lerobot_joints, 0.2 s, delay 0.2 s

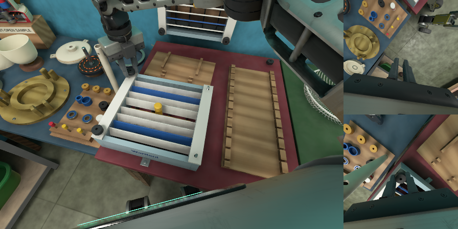R joints 98 -3 -114 56 -70 75 30, 525 27 89, 0 0 -100, 41 -91 0, 26. L joints 113 77 -84 114 -73 113 -49, 340 349 277, 0 0 -100, -100 0 0, 13. Torso joints 359. Base. Head -13 57. Camera 108 -16 438, 52 -12 -84, -23 -97 0
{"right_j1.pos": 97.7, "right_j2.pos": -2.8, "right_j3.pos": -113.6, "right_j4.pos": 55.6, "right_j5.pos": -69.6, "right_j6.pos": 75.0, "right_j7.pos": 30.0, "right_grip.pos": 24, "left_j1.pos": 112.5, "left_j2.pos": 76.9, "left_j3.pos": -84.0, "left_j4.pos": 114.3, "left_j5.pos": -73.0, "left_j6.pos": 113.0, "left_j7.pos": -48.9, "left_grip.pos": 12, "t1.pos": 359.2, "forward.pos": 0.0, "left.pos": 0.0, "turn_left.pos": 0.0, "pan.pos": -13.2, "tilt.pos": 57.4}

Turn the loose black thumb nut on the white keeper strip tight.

{"right_j1.pos": 98.2, "right_j2.pos": -2.9, "right_j3.pos": -114.6, "right_j4.pos": 55.9, "right_j5.pos": -68.6, "right_j6.pos": 74.6, "right_j7.pos": 44.9, "right_grip.pos": 34, "left_j1.pos": 112.5, "left_j2.pos": 76.9, "left_j3.pos": -84.0, "left_j4.pos": 114.3, "left_j5.pos": -73.0, "left_j6.pos": 113.0, "left_j7.pos": -48.9, "left_grip.pos": 12, "t1.pos": 359.2, "forward.pos": 0.0, "left.pos": -0.1, "turn_left.pos": 0.0, "pan.pos": -13.2, "tilt.pos": 57.4}
